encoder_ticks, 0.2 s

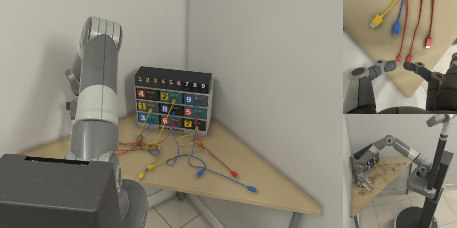R joints -6 56 26 87 -40 50 -160, 620 262 69, -2 5 -100, -99 -15 1, 15, tips 0 -20 158, 30 125 157, 0 18 160, -30 125 157. Torso joints 813. Base. Camera -419 -239 955, 80 10 -59, 12 -99 -1
1978,2689,2340,3033,1591,2620,223,15,0,-20,158,30,125,157,0,18,160,-30,125,157,813,0,0,2048

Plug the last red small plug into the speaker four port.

1973,2698,2338,3030,1586,2614,222,16,0,-20,158,30,125,157,0,19,160,-30,125,156,813,0,0,2048
